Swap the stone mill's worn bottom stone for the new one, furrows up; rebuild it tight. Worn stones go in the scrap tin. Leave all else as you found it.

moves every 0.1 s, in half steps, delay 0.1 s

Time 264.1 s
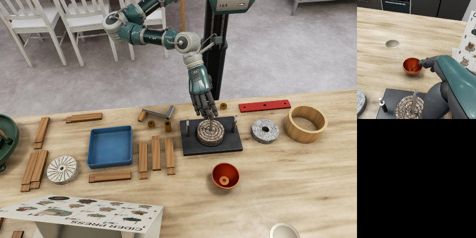C553 R531670399550586488487494401096t496476614i522616620m504622622r486619617l467615595e440643474

R508494503
hold
hold
R499516502
R497534501
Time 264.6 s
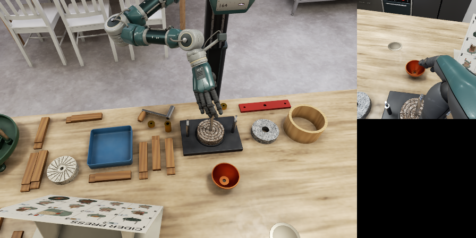C553 R533668399550586488487494401096t496476614i522616620m504622622r486619617l467615595e442644472

R496558502
R498572503
R501582503
R502582501
R503582502e504526515
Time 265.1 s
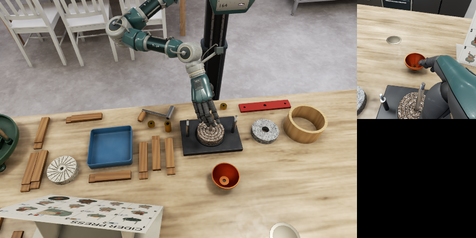C553 R532682399550586489487494401096t496476614i522616620m504622622r486619617l467615595e442649476

R503584502e505526513
R502584501498500499500e508530513
R502582501e510532514
R501568503
R502554504
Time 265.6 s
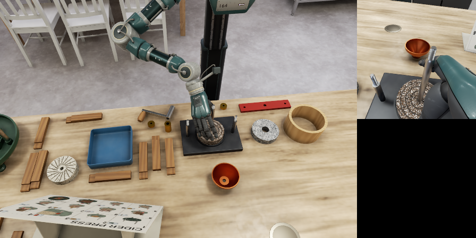C553 R532704399551585488487494401096t496476614i522616620m504622622r486619617l467615595e444657479

R503538502
R503526502
R502514501
hold
hold
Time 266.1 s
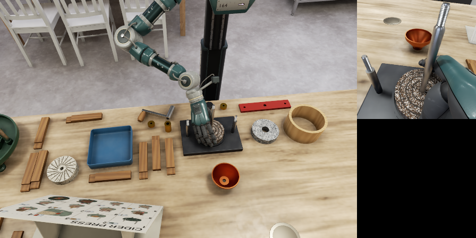C553 R532714399551586488487494401096t496476614i522616620m504622622r486619617l467615595e446661481

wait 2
Rt500498499m500491502r501492504
Rt500506503m500482505r501483506
Rt502516507m500481504r501481506
Rt504522508m500484502r500485503
Rt505527507m500503498r500504499
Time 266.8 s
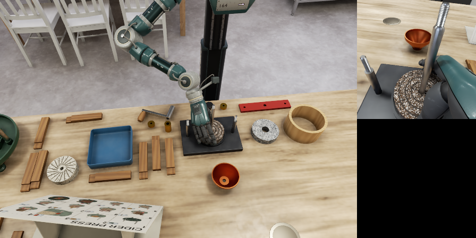C553 R532714398550586488487494401096t497485619i522616619m504607626r487606622l467615595e446661481

Rt505534506m500495499r501496500
Rt506537506m499484501r500486502
Rt504530504m500477502r501479503
Rt501528503
Rt499529503
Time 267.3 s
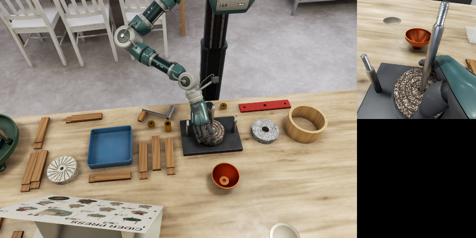C553 R532714399550586488487494401096t502493622i522616619m503610624r486608620l467615595e446661481

Rt498531503m501480502r501482503
Rr501483503
hold
R503488502
R502474504
R503460502
R502448501
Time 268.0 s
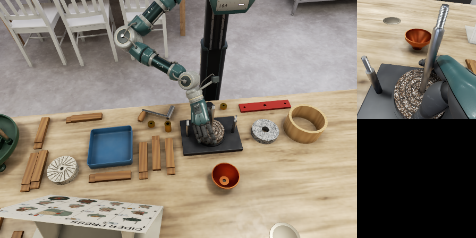C553 R532713399551586489487495401096t499492622i522617619m503610625r486608620l467615595e446661480

R501432503
R501420503
R501416503e486462485
R501420503e487464484
R501418503e490464486
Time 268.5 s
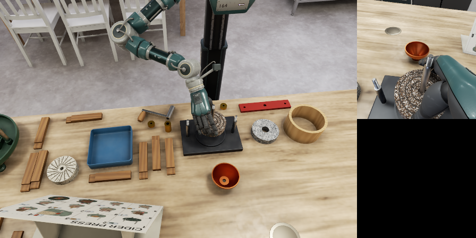C553 R532696399551585488487494401096t499492621i522617619m503610625r486608620l467615595e443654478

R502416501e492466487
R503418502e495466487
R502420504e496468485
R501418503e496468485
R501420503e497472486
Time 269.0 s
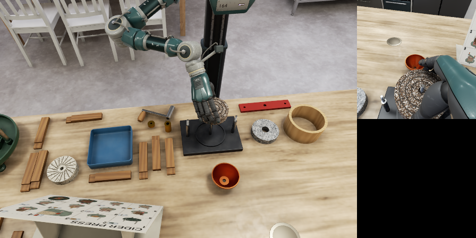C553 R532675399551585488487494401096t499492621i522617619m503610625r486608620l467615595e441645474

R501434503499500502500e499476487
R502454504e500482490
R502474501e501490496
Re500494500
R502496504
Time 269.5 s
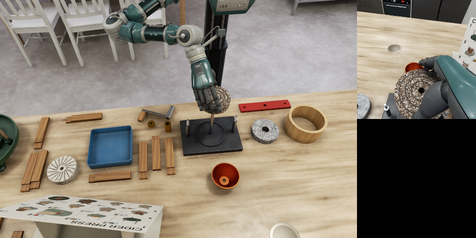C553 R532663399551585488487494401096t499492621i522617619m503610625r486608620l467615595e441642472

hold
R502494504
R501486503
R502478501
hold
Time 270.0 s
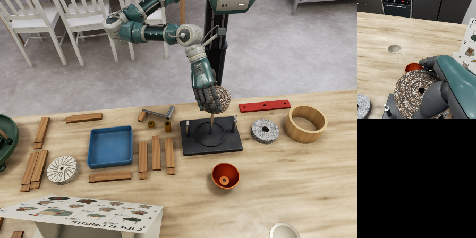C553 R532662399551585488487494401096t499492621i522617619m503610625r486608620l467615595e441641472

R502488504
hold
hold
hold
B500495500
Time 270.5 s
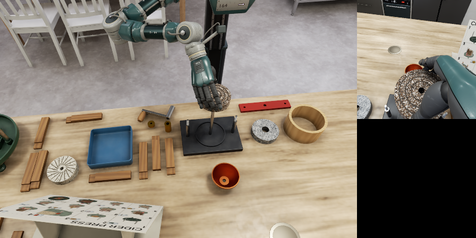C553 R532660399551585488487494401096t499492621i522617619m503610625r486608620l467615595e441641472

B500486500
B500475500
B501465500
B501458500
R499496502 B501454501
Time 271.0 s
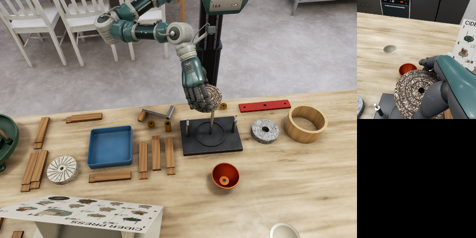C553 R521660398551585488487494401096t499492621i522617619m503610625r486608620l467615595e432641471

B501453501
B501455501
B500459500
R505496503501500503500 B500465500
B500473500
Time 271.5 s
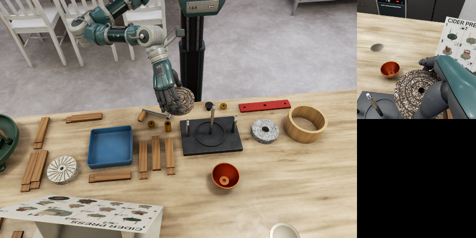C553 R498661396551585488487494401096t499492621i522617619m503610625r486608620l467615595e410641469

B500484500
B500494500
hold
R507494505
hold
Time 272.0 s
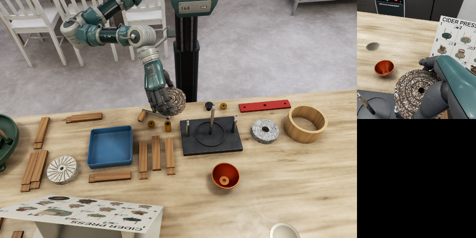C553 R494661396550586488487494401096t499492621i522618619m503609625r486608620l467615595e403641467

hold
hold
hold
hold
hold
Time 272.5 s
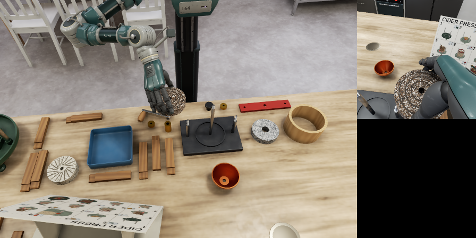C553 R493661396550586488487494401096t499492621i522618619m503609625r486608620l467615595e402641468

hold
R498498503
R486506500500502500500
R466518496500504500500
R444534490500508500500
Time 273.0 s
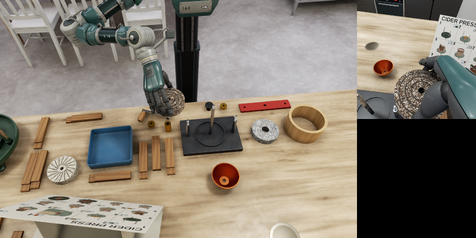C553 R491662395550586488486495401096t499492621i522618619m503609625r486608620l467615595e402641469

R426548488500512500500
R418554485498514499500
R416554484498516499500
R416554484498516499500
R415556485500518500500
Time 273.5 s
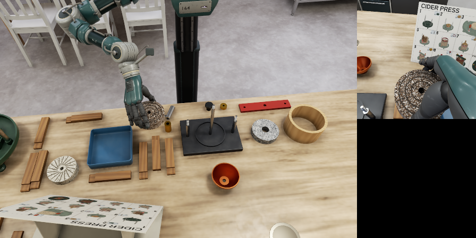C553 R471676391550585482475494403096t499492621i523618619m503609625r486608620l467615595e394639481

R414556484500518500500
R414556484498518499500
R414556484498518499500
R415556485497516501500
R418552485499514502500
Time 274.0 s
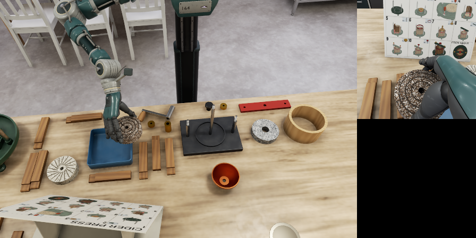C553 R449691386548584475461495408096t499492621i523618618m503609625r486608620l467615595e391637490

R423550486500512500500e499500504
R439538490500510500500
R458524493
R481508499499504502500
hold
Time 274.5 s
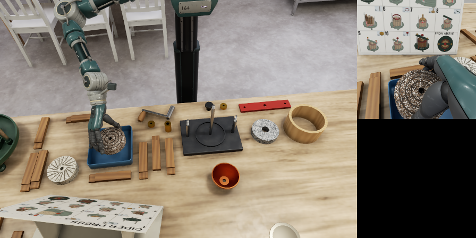C553 R432703382546584471454494411096t499492621i523618618m503609625r486608620l467615595e391638491

hold
hold
hold
hold
R496512502
R492528502
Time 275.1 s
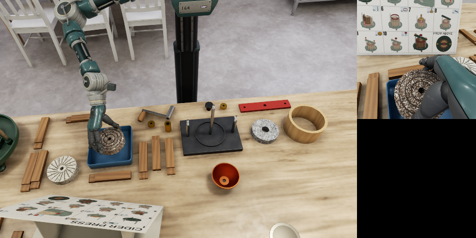C553 R433702382546584470454494412096t499492621i523618618m503609625r486608620l467615595e391638491

R493542503
R498544503
R502538504
R502528504
R501518503
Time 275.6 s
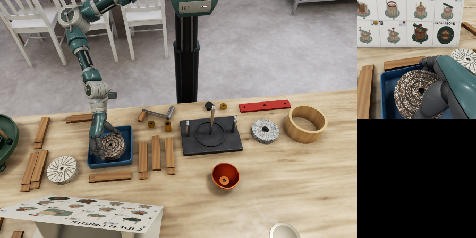C553 R431714382546584471454494412096t499492621i523619618m503609625r486608620l467615595e392643491

R502516504
R502508504
hold
hold
hold
hold
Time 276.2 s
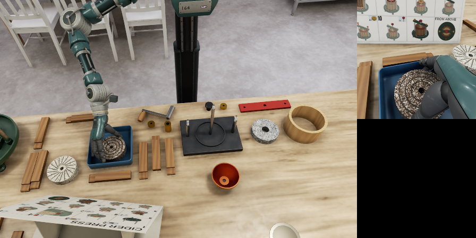C553 R431717382546584470454494412096t499492621i523619618m503609625r486608620l467615595e394646490

hold
R503492502
hold
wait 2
Rt499507502m500509498r499508497
Rt501490497m500514496r498514495
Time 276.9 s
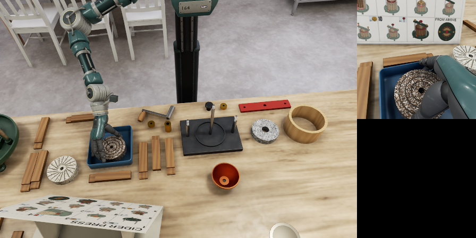C553 R431717382546584470454494412096t499492621i523619618m503610625r486608620l467615595e394646490

Rm500517494r498517492
Rm500511496r499511495
R502506504t500495498m500499501r501498501
Rt500498499m501493503r502492505
Rm501491504
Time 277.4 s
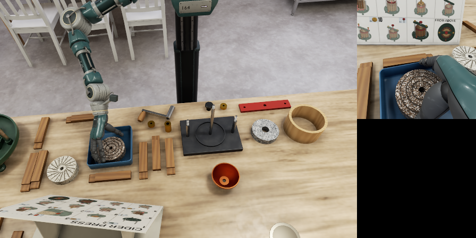C553 R431717382545584470454494412096t500482618i523619618m503624621r485622615l467615595e394646490

Rm501495502r501495502
Rm500499501r501498501
hold
hold
R502486501
R501472503
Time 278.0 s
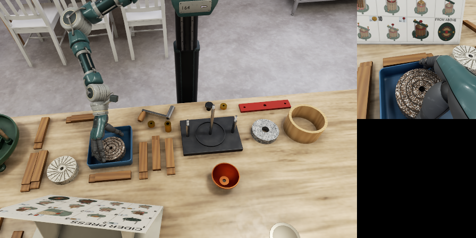C553 R431717382545584471454494412096t500481618i523619618m504619624r487615619l467615595e394646490

R502458504
R502454504
R503454502
R503460502
R503478502e494480498
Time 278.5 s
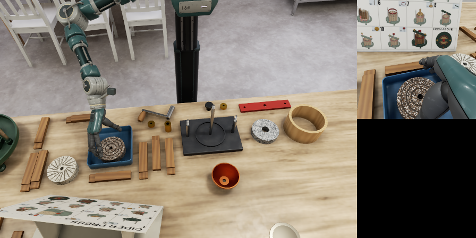C553 R431707382545584470453494412096t500481618i523619618m504619624r487615619l467615595e391641491

Re497488498
R502498504
hold
Rt499493497m500503499r500504498
hold
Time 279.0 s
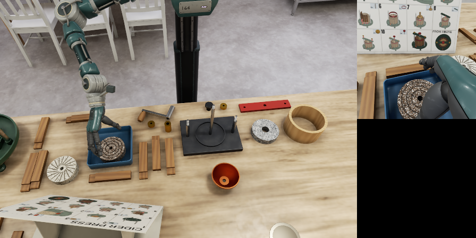C553 R431705382546584470454494412096t500481618i523619618m504619624r487615619l467615595e391638491

hold
hold
hold
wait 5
R488500492
R469500481500502500500
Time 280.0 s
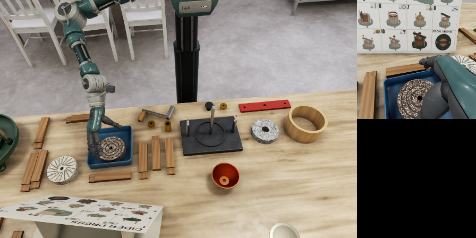C553 R431705382546584470454494412096t499477616i523619618m504621623r487619617l467615595e391638491

R445500467500506500500
R427502457500508500500
R416504449501510503500
R411502446501512503500
R411500446501514503500
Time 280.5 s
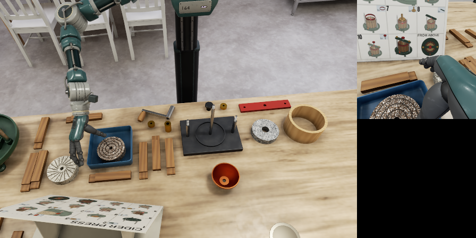C553 R414706371543584468448494415096t499477616i523619618m504621623r487619617l467615595e392639486

R411502446501514503500
R416502449501512503500
R424502452501508503500
R442500465501506503500
R464498478499504502500
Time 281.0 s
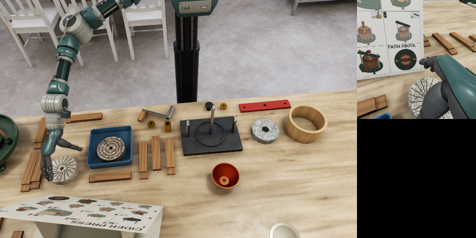C553 R392707358539585465440495420096t499476616i523619618m504622623r487619617l467615595e399643475

R484498491
hold
hold
hold
R499502512500490500500
